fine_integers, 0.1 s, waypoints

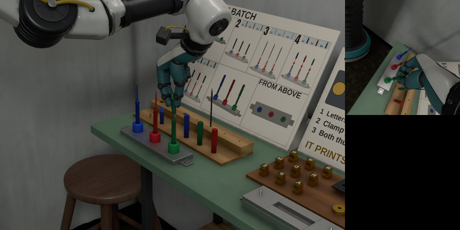R 451 -477 138, -2 -8 -100, 28 96 -8, 0, tips 15 39 125, 24 55 126, 6 53 125, -9 41 60, -21 41 54. Base. Camera -444 -1088 579, 75 52 -40, 57 -82 0
45141,-47675,13812,-4465,-30955,1267,15,1475,3901,12465,2363,5497,12561,644,5334,12531,-950,4100,5962,-2125,4103,5369,0,0,0

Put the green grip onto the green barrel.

45206,-47997,12596,-4493,-31175,-970,0,1557,4604,12267,2394,5163,12567,629,5176,12472,-963,4066,6034,-2068,4065,5426,22,16,-5
